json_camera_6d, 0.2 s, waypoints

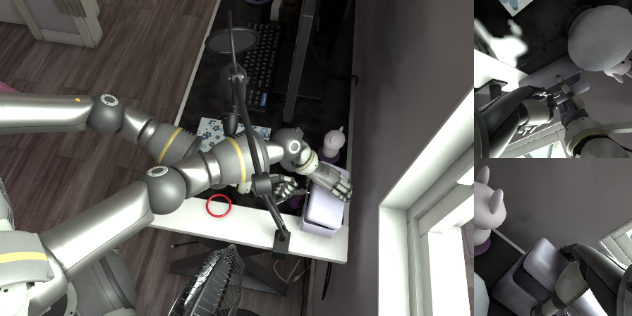R 234 80 996, 14 60 79, 94 17 -30, 81, tips 13 -8 103, 17 99 98, 3 94 102, -10 99 97, -23 92 83. L 150 57 933, 86 -24 -45, -48 -68 -56, 0, tips 28 -66 79, 24 -93 102, 4 -34 54, -8 -32 49, -19 -31 46. Camera 957, 0 -51 -86
{"right": {"position": [0.234, 0.080, 0.996], "rotation": [0.315, -0.783, 0.536, 0.939, 0.174, -0.297], "gripper": 0.081, "thumb": [0.013, -0.008, 0.103], "index": [0.017, 0.099, 0.098], "middle": [0.003, 0.094, 0.102], "ring": [-0.010, 0.099, 0.097], "little": [-0.023, 0.092, 0.083]}, "left": {"position": [0.150, 0.057, 0.933], "rotation": [0.172, -0.692, 0.701, -0.477, -0.681, -0.555], "gripper": 0.000, "thumb": [0.028, -0.066, 0.079], "index": [0.024, -0.093, 0.102], "middle": [0.004, -0.034, 0.054], "ring": [-0.008, -0.032, 0.049], "little": [-0.019, -0.031, 0.046]}}

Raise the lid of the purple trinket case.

{"right": {"position": [0.229, 0.093, 1.013], "rotation": [0.320, -0.775, 0.546, 0.936, 0.171, -0.307], "gripper": 0.077, "thumb": [0.014, 0.029, 0.102], "index": [0.017, 0.075, 0.105], "middle": [0.004, 0.085, 0.104], "ring": [-0.010, 0.094, 0.099], "little": [-0.023, 0.090, 0.085]}, "left": {"position": [0.153, 0.053, 0.926], "rotation": [0.176, -0.691, 0.702, -0.489, -0.680, -0.546], "gripper": 0.000, "thumb": [0.028, -0.065, 0.080], "index": [0.019, -0.063, 0.106], "middle": [0.004, -0.034, 0.054], "ring": [-0.008, -0.032, 0.050], "little": [-0.018, -0.031, 0.046]}}
